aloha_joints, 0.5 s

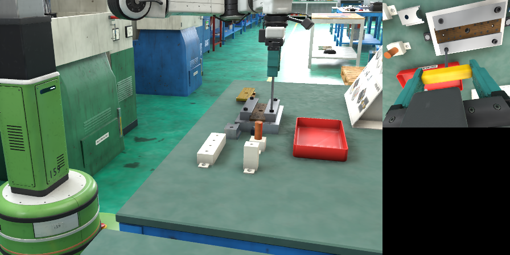R joints -46 86 80 99 -87 -100 126, 791 -31 184, 0 0 -100, -3 100 0, 83. Torso joints 393. Base. Camera 911 -1238 398, -28 91 -31, 96 29 -1
[-0.805, 1.494, 1.403, 1.726, -1.519, -1.746, 2.199, 0.88, 0.393, 0.000, 0.000, 0.000]

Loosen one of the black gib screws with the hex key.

[-0.805, 1.481, 1.412, 1.726, -1.503, -1.741, 1.663, 0.78, 0.393, 0.000, 0.000, 0.000]
